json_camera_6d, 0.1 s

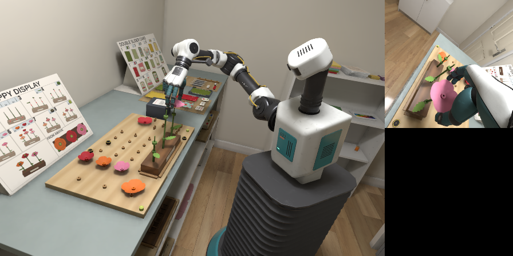R -71 -110 970, -16 86 48, -36 40 -84, 74, tips 15 2 124, 24 92 125, 6 92 125, -10 40 64, -21 39 58. Base. Camera 618, 11 -87 -49
{"arm": {"position": [-0.071, -0.110, 0.970], "rotation": [0.918, 0.309, -0.247, -0.360, 0.396, -0.844], "gripper": 0.074, "thumb": [0.015, 0.002, 0.124], "index": [0.024, 0.092, 0.125], "middle": [0.006, 0.092, 0.125], "ring": [-0.010, 0.040, 0.064], "little": [-0.021, 0.039, 0.058]}, "base": [0.000, 0.000, 0.000]}

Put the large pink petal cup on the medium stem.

{"arm": {"position": [-0.072, -0.105, 0.972], "rotation": [0.922, 0.305, -0.241, -0.353, 0.398, -0.847], "gripper": 0.073, "thumb": [0.015, 0.003, 0.124], "index": [0.023, 0.091, 0.125], "middle": [0.006, 0.091, 0.125], "ring": [-0.010, 0.040, 0.065], "little": [-0.021, 0.039, 0.058]}, "base": [0.000, 0.000, 0.000]}
